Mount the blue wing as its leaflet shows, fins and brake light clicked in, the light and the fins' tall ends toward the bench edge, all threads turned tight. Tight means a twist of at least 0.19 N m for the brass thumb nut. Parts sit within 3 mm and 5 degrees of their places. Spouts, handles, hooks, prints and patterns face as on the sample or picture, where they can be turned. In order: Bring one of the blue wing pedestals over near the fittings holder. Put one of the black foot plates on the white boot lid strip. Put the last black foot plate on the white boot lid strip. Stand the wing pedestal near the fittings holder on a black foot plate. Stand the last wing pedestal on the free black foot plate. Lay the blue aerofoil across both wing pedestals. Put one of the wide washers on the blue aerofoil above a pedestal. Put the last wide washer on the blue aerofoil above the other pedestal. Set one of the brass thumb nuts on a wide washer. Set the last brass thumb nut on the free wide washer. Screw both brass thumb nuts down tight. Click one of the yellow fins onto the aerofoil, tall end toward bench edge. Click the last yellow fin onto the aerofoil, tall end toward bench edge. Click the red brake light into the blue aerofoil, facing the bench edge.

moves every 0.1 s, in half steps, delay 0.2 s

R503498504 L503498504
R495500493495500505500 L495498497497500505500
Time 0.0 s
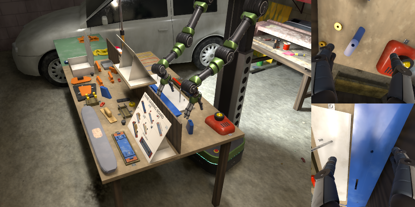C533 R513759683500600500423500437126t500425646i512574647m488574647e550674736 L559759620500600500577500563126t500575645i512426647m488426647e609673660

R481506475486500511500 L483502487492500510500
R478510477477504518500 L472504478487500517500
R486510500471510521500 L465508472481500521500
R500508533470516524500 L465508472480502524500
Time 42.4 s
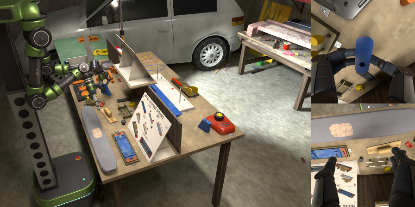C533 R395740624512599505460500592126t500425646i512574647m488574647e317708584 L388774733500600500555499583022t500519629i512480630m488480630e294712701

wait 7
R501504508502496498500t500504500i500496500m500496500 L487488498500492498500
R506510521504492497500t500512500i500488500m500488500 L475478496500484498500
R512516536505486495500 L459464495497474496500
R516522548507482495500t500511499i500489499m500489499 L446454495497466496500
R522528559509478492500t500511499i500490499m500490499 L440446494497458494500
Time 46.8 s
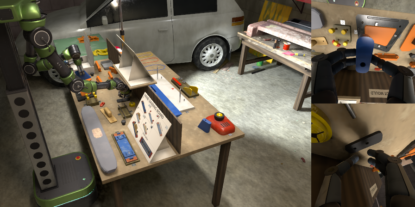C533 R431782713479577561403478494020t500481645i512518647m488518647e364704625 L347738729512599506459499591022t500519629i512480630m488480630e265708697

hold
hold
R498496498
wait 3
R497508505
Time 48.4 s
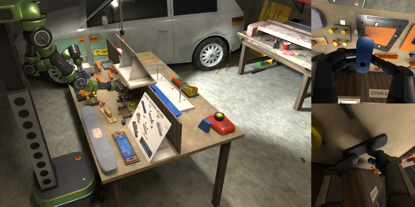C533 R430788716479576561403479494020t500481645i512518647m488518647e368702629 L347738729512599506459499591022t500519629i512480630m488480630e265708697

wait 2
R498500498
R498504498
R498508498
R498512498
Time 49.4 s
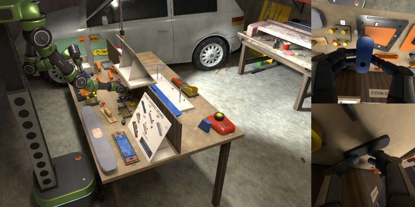C533 R430789717480576562402479494018t500483645i512518647m488518647e369701630 L347738729512599507459499591022t500519629i512480630m488480630e265708697

R489510496498506502500t500496502
R481508497498518502500t500495502
R475508496498530502500i500499500
R471508497498538500500t500495502
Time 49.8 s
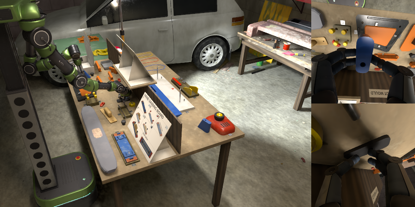C533 R430789717480576562402479495018t500483645i512519647m488518647e369701630 L347738729512599506459499591022t500519629i512480630m488480630e265708697

R473508497500540500500
R477510496500540500500t500496501i500502501
R481510493500540502500
R483510493498542502500i500503501
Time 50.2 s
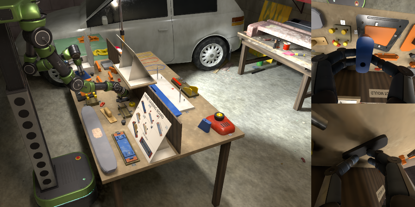C533 R427789717491576564403479512019t500481646i512516646m488518647e362704627 L347738729512599506459499591022t500519629i512480630m488480630e265708697

R483510493498542502500
R483510493498542502500i500504502
R483510495498542502500
R481510493498542502500i500505502
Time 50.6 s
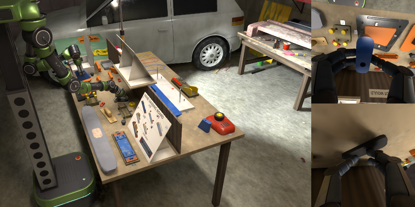C533 R425789717506576565408479533019t500480646i512516646m488518647e357706626 L347738729512599506459499591022t500519629i512480630m488480630e265708697

R481510493498542500500
R481510493498542500500
R483510495498542502500t500497501i500505501
R483510495498542502500i500506501
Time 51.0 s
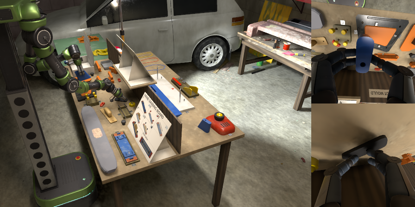C533 R424789717520576562418479553020t500480645i512517646m488518647e354706627 L347738729512599506459499591022t500519629i512480630m488480630e265708697

R481510495498540502500
R481510495500540502500t500497501
R479508496500542502500
R479508496500542502500i500505502
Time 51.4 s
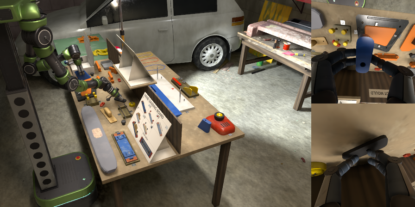C533 R422789717533576556431479570019t500481645i512518646m488518647e353705630 L347738729512599506459499591022t500519629i512480630m488480630e265708697

R475508496498542502500
R471508499498540502500
R473508499498532502500t500496502
hold
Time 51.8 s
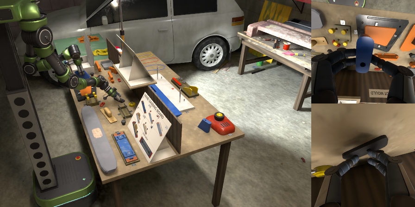C533 R419789716545576547449478583019t500481645i512518646m488518647e353703635 L347738729512599506459499591022t500519629i512480630m488480630e265708697

Rt500495502
R495508495500504500500
hold
Rt500494501
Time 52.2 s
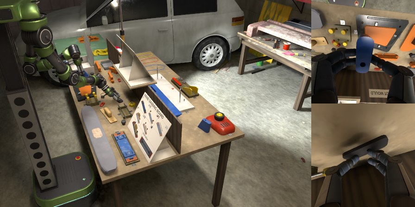C533 R417789717550576541460479589019t500482646i512518647m488518647e353701640 L347738729512599506459499591022t500519629i512480630m488480630e265708697

hold
R498496498500500500500
R495488493498500502500
R490476488t500494501
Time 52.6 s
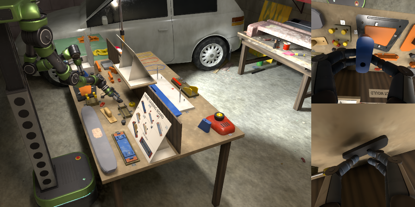C533 R417789717551576540461479589019t500482645i512518647m488518647e353701640 L347738729512599506459499591022t500519629i512480630m488480630e265708697

R483466483
R478458479t500501500i500498500
R481468483t500504499i500496499
Rt500505499
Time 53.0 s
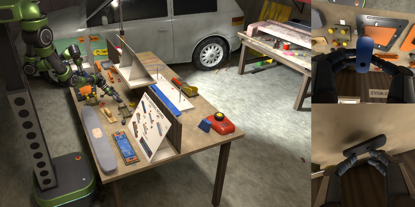C533 R415786716550577540461479590027t500476646i512522648m488518647e351703637 L347738729512599506459499591022t500519629i512480630m488480630e265708697

hold
Ri500499499
hold
hold
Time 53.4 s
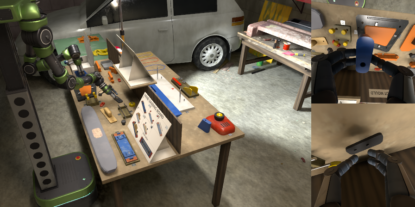C533 R413783714550577540461479590021t500480646i512519647m488518647e349705632 L347738729512599506459499591022t500519629i512480630m488480630e265708697

Rt500497501i500503501m500503501
Rt500484504i500516504m500516504
Rt500467504i500535504m500536504
Rt500456501i500548500m500544501
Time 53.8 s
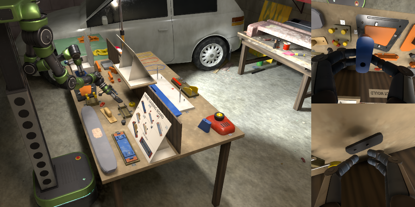C533 R413783714550577540461479590021t500480646i512518647m488518647e349705632 L347738729512599506459499591022t500519629i512480630m488480630e265708697

Rt500460497i500538497m500541496
Rt500473495i500526495m500526495
hold
hold
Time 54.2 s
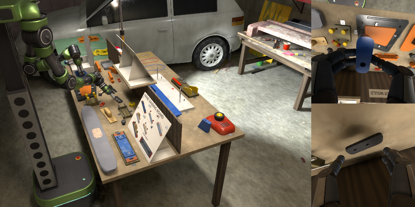C533 R413783714550577540461479590106t500438649i512562650m488560650e349705632 L347738729512599506459499591022t500519629i512480630m488480630e265708697

hold
R500498498498492502500t500508500i500492500m500492500
R502498498497482505500t500512500i500488500m500489500
R505498495491470508500t500512500i500489500m500489500
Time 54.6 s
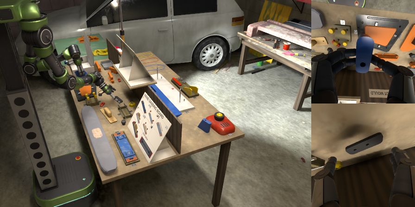C533 R413783714550577540461479590126t500425645i512573647m488573647e349705632 L347738729512599506459499591022t500519629i512480630m488480630e265708697

R507498495490460510500t500511499i500490499m500490499
R509498494486452511500t500511500i500489500m500490500
R508500497484448511500t500511500i500489500m500490500
R508498497483448509500t500512500i500488500m500489500
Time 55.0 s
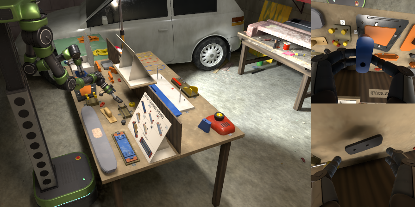C533 R414783714542580543450480584104t500439646i512560647m488560647e349706630 L347738729512599506459499591022t500519629i512480630m488480630e265708697

R508498499483446509500t500512497i500489497m500489499
R508498497483446507500t500512493i500489493m500489495
R508498499481446505500t500513486i500488487m500488489
R508498499480446503500t500509489i500492491m500490489
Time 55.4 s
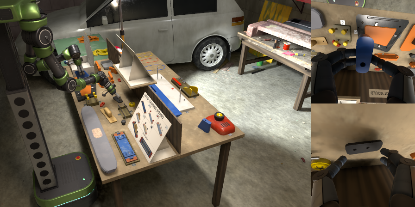C533 R415783714524586545429484569077t500453645i512546646m488548647e351707627 L347738729512599506459499591022t500519629i512480630m488480630e265708697

R508498499480448503500t500507499i500495500m500495499
R508498499480448501500t500501497i500498497m500499497
R508498499480446499500t500503498i500497498m500498499
R508498499479446498500t500513493i500490495m500490495
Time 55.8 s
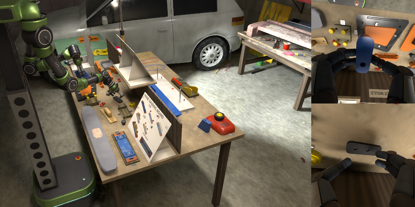C533 R416783714508591540412488546051t500466634i512535636m488535637e353706628 L347738729512599506459499591022t500519629i512480630m488480630e265708697

R508498499481446497500t500500497i500500496m500500496
R506498499481446495500t500502499i500498499m500498499
R506500497481446495500t500493500i500504498m500503497
R506500499483448493500
